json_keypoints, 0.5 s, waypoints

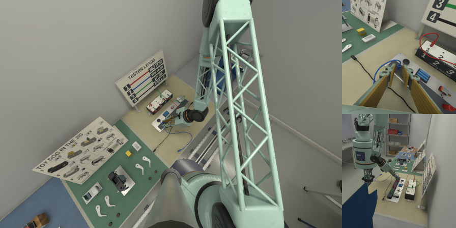R 222 491 61, -38 53 -76, 82 57 -2, 28. Base. Head 42 66. Camera 24 250 940, 30 27 -91, 67 -74 0
{"arm": {"points": [268.4, 426.8, 151.8, 202.9, 477.0, 61.5, 242.1, 504.0, 60.6]}, "base": [0.0, 0.0, 0.000], "head": [0.733, 1.154]}

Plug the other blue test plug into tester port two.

{"arm": {"points": [298.2, 361.5, 214.9, 227.6, 416.6, 131.6, 270.9, 431.3, 118.2]}, "base": [-0.1, 0.0, 0.000], "head": [0.730, 1.151]}
